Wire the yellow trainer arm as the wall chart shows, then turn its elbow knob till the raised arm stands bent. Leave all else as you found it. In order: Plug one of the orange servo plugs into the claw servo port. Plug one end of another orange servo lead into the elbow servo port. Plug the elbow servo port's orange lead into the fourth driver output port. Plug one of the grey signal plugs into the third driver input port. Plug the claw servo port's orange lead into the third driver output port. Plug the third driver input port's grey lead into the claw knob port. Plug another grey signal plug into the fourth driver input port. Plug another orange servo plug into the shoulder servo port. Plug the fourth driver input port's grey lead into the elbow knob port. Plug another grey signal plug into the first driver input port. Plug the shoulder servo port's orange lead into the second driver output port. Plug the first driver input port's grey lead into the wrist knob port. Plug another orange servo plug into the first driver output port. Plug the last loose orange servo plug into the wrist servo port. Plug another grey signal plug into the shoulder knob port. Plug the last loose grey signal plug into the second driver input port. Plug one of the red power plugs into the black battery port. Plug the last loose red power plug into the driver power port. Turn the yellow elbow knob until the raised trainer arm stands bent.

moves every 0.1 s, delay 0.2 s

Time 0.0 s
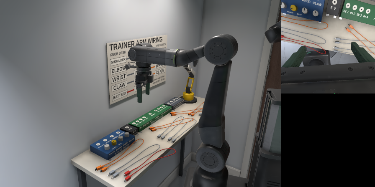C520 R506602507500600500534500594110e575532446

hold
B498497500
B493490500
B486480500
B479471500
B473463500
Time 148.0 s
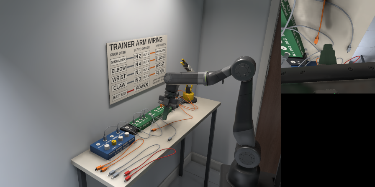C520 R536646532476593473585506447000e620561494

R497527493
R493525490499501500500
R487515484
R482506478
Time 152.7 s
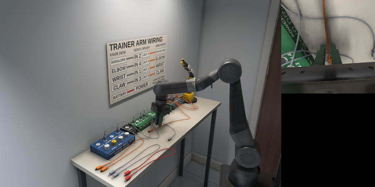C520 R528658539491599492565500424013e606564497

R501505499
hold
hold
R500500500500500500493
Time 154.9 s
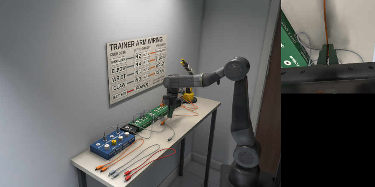C520 R548652556492599493566500425003e615562499

R523501519
R516502513
R508501507
hold
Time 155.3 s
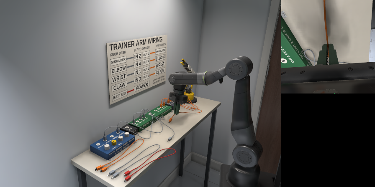C520 R558651565492599493566500425003e618562501

hold
hold
hold
hold
R503506501
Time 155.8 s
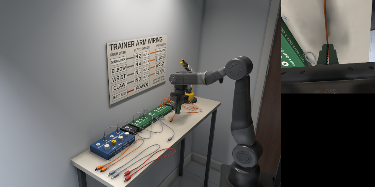C520 R560651567492599493566500425003e618562502

R506512504
R508517506
R509519506
R507516505
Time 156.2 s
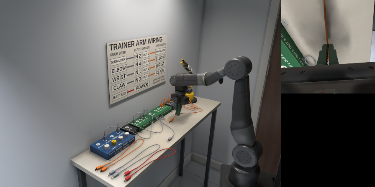C520 R561654567492599493566500425003e618562502

R504511502500500500517
hold
hold
hold
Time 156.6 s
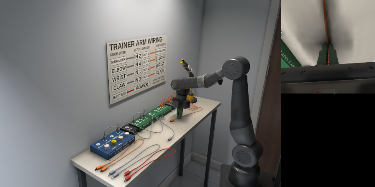C520 R564661570493599493566500425003e616563505

hold
R500500500
hold
hold
hold
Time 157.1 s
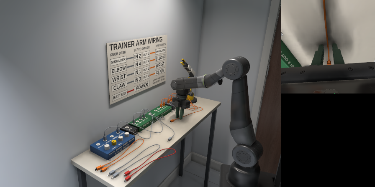C520 R563661570493599493566500425020e616563505

R499498498498500503500
R497497496495501506500
R496495495492501510500
R494494494490501513500
R494493494489502514500
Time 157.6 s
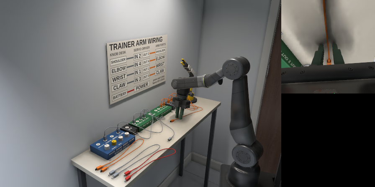C520 R563661569488599490565500424020e616563506

R493494494488502514500
R493494493488502514500
R493493493489501514500
R493492493489501514500
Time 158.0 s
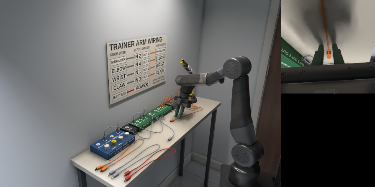C520 R560658567469591475563500423020e618563508

R494493494489502514500
R495495495491501511500
R497496496493501508500
hold
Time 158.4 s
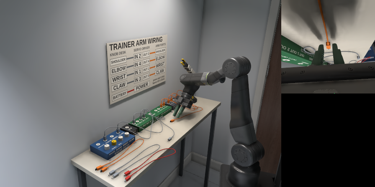C520 R557656564450577461561500421020e620564512

R500499499
hold
hold
R498502497
R495506495500499501500
